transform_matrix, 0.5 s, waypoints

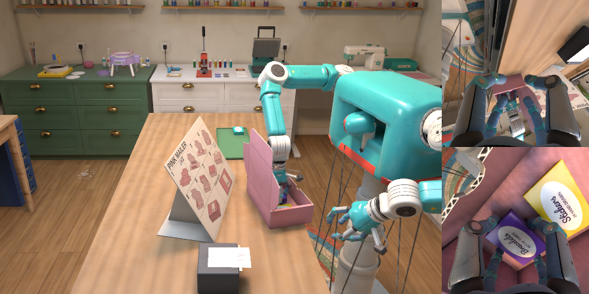R 407 -41 19, -1 -1 -100, 100 1 -1, 80, tips 0 -43 125, 34 0 125, 0 50 125, -34 0 127. L 385 331 148, 32 -56 -77, 73 66 -17, 44, tips 0 29 123, 29 0 123, 0 -29 123, -29 0 123. Base. Camera 907 1010 773, -24 -87 -43, -97 26 1
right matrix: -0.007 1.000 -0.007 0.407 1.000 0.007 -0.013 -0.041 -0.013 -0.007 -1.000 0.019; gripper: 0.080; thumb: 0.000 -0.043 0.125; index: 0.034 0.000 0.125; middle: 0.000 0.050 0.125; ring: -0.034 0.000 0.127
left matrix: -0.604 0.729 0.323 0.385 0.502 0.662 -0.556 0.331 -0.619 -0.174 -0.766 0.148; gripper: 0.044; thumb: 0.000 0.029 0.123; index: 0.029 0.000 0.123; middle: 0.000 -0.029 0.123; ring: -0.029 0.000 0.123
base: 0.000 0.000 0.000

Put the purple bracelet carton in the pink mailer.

right matrix: -0.007 1.000 -0.007 0.407 1.000 0.006 -0.012 -0.041 -0.012 -0.007 -1.000 0.020; gripper: 0.111; thumb: 0.000 -0.061 0.123; index: 0.044 0.000 0.125; middle: 0.000 0.061 0.123; ring: -0.042 0.000 0.124
left thumb: 0.000 0.029 0.122; index: 0.030 0.000 0.123; ring: -0.030 0.000 0.123
